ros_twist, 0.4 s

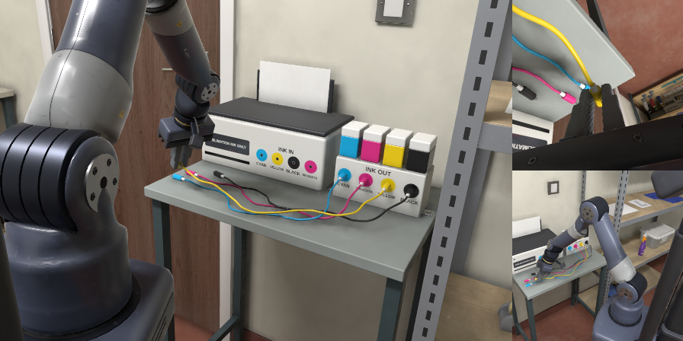R 568 -5 74, 32 28 -90, -65 76 0, 13. Camera -397 -266 458, 92 8 -38, 10 -99 3

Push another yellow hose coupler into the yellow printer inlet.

twist: {linear: {x: -0.021, y: -0.134, z: 0.100}, angular: {x: 0.01, y: 0.00, z: -0.90}}
gripper: {position: 0.000}
